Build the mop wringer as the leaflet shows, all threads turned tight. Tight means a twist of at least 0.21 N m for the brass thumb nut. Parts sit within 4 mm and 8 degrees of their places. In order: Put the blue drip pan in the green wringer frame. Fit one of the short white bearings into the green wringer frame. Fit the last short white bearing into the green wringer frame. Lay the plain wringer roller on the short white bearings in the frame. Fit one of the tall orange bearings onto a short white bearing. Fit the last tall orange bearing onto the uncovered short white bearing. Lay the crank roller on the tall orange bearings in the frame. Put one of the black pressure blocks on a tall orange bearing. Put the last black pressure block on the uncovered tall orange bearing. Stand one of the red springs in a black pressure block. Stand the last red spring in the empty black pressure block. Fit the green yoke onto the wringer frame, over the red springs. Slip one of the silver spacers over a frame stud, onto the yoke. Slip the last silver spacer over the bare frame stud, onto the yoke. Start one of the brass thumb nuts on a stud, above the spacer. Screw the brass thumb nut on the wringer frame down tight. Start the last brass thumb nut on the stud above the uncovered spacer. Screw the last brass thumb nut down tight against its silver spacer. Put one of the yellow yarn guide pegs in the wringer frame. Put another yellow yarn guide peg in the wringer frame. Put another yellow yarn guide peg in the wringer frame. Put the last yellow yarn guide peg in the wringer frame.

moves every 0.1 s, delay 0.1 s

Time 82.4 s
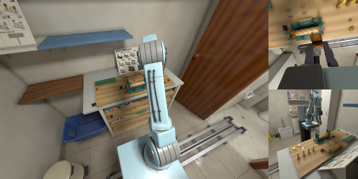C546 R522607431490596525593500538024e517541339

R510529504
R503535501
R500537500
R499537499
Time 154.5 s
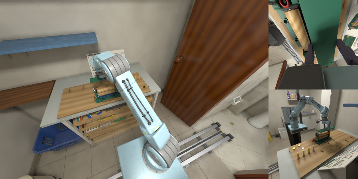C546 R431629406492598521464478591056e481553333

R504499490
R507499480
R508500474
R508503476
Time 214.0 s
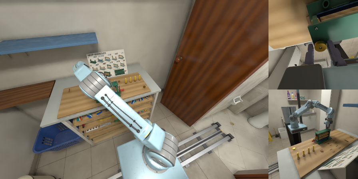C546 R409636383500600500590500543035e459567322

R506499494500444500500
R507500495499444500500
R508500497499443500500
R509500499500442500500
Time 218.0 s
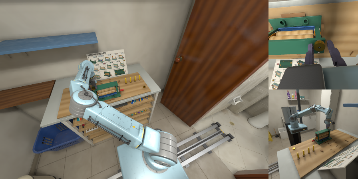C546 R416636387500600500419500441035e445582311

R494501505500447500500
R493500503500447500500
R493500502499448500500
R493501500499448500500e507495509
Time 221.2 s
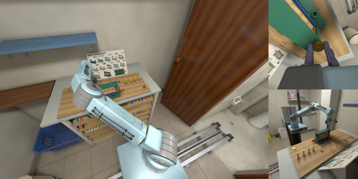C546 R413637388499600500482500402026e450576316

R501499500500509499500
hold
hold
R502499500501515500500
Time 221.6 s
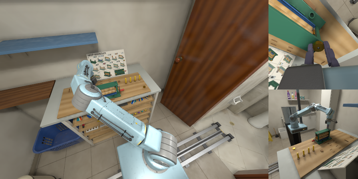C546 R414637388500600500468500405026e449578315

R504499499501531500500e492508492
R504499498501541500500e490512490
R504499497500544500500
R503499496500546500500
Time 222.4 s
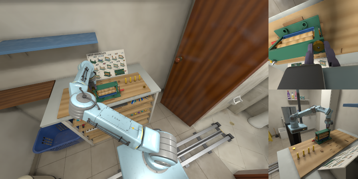C546 R416637386500600500404500471027e443584309

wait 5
R500501500
hold
hold
R501501503500482500510
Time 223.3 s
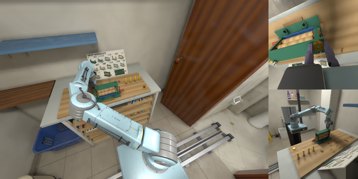C546 R416637386500600500404500472026e443585309

R502502506500463500509
R500501507500452500500
R495499506500448500500
R493499505500446499500
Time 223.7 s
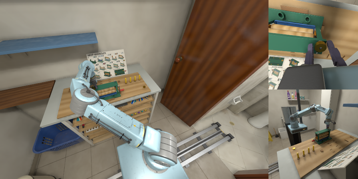C546 R416637388499600500433500426035e446581312

R493501503499446499500e508494512
R492500501499446500500e508495510
R492500500499446500500e508494510
R492500499500446500500
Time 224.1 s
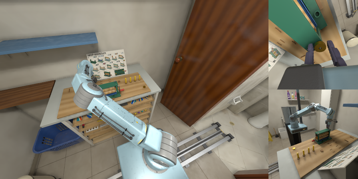C546 R413637389500600500508500400035e450577317

R493500497500446500500
R493501495499446500500
R494500494499446500500
R496500493499446500500
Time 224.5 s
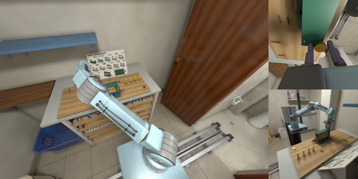C546 R409637388500600500578500437035e454574321

R498500492500446500500
R499500492500446500500
R500500492500447500500e507490501
R503500494499446500500e509490502
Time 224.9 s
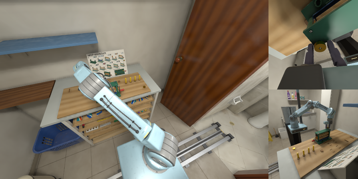C546 R409637384500600500599500513035e458569322

R505500495499449500484
R504500497500469500500
hold
R500500499500498500500
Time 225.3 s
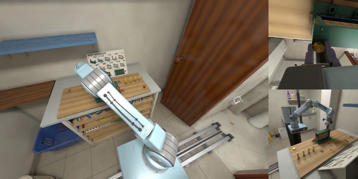C546 R410637383500600500575500566027e462565323

R500500500500503500500
R499500502500517500500
R498500503500532500500
R499500505500542500500
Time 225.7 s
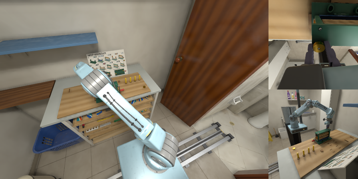C546 R410637383500600500585500553028e461565323

R499500505501547499500
R500500506501548499490
R501500506500549500500
R503500506500550500490
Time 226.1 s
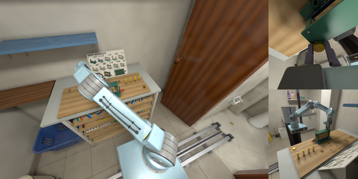C546 R409637385499600500599501488028e458569321

R504500506501550499500
R504500504501549499500e489511493
R504500503500545500493e491510494
R503500502500528500500
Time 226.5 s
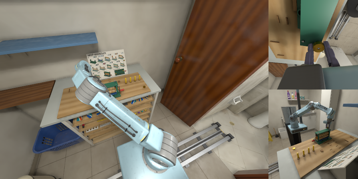C546 R411637387500600500566500425027e454572319

R503500501500511500500
hold
hold
R502500501500515499500
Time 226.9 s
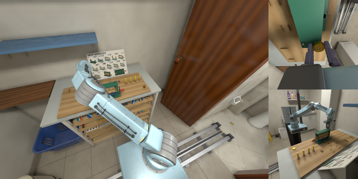C546 R411637388499600500552501414027e453574319

R504500502500531499500
R504500501500539500500
R504500501500539500500
R503500501500525500490
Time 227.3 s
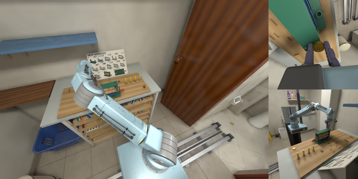C546 R412637388500600500509500400026e451576317

R501500501500509500500
hold
hold
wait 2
R502500500500515500500
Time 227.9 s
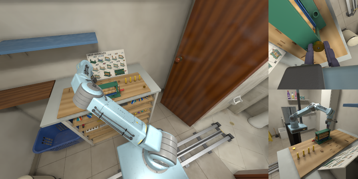C546 R413637388500600500494500400026e450577317

R504500499501530500500
R504500498501538500500
R504500497500539500500e491510491
R502500498500525500500
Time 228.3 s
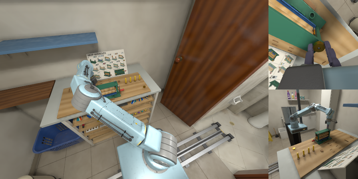C546 R414637388500600500459500409028e448578314

hold
hold
R499501503500481500510
R497501506500461500509
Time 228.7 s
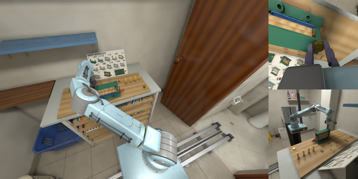C546 R415637387500600500440500420026e447580313

R495501505500449500500
R492500502499444500500
R492499499499443500500
R492500499500443500500
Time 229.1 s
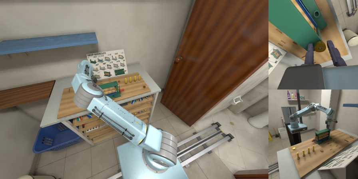C546 R413637389500600500505500400035e451577318

R493500496500443500500e506494505
R493500494499442500500e506493504
R495500493499442500500e507491504
R497500492499443500500
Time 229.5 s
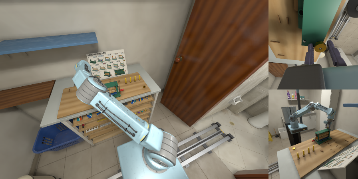C546 R409637387500600500579500439035e454573321

R498500492500442500500
R500500491500443500500
R503500492500442500500
R505500494499447500484
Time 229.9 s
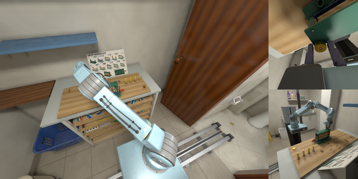C546 R409637384500600500598500521035e458568322

R504500497499467500500
R502500499500488500500
hold
R499500500500503500500
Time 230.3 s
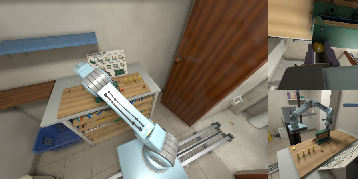C546 R410637383500600500575500566027e462564324

R498500501500517500500
R498500503500532500490
R499500505500542500500
R499500506501546500500e488510493
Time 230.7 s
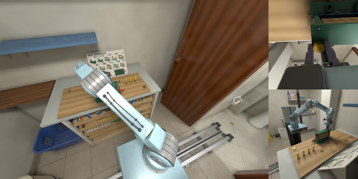C546 R410637383500600500589501546028e461566323

R500500506501548499500
R501500505500548499490
R502500505500549500490
R504500505501549500490
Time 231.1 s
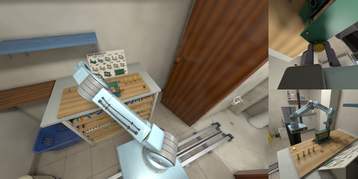C546 R410637385500600500598500478028e456570321

R505500505501549499500
R505500504500545499500
R504500503500528500500
hold
